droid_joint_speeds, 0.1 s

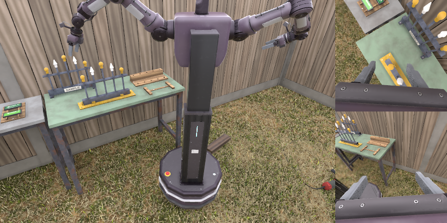R joints 46 136 -82 107 -8 78 -126, 264 -485 1185, 45 74 -50, 86 -52 0, 110. L joints 22 140 -72 89 -38 26 -25, 137 792 1180, 5 38 -92, 99 -12 0, 70. Torso joints 828. Base. Camera -1188 164 1615, 83 1 -56, 1 -100 0

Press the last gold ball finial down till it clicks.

done
